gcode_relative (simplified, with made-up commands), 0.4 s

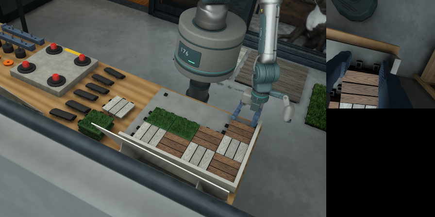R 307 485 35, -1 8 -100, -27 96 8, 66. Base. Camera 1240 804 919, -55 -48 -68, -71 70 8

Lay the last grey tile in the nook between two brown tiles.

G91 G1 X34.5 Y-41.5 Z40.1 A-0.1 B0.7 C-1.5 S65.6
